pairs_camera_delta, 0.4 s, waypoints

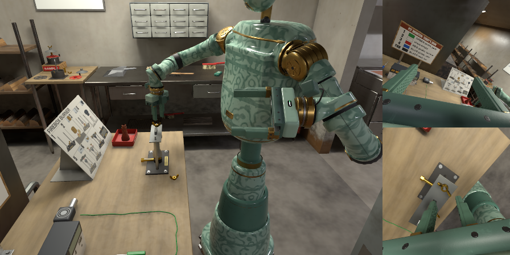R -160 -55 1216, -1 88 47, 61 -37 70, 37. L 105 -38 562, -98 -3 20, 15 -75 64, 110. Base. Camera 757, 1 -88 -47

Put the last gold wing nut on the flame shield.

R: position x=+64 y=+91 z=-30 rotation rx=+0.1 ry=-24.7 rz=-13.5 | L: position x=+0 y=+0 z=+0 | base forward=+0 left=+0 turn_left=+0.0
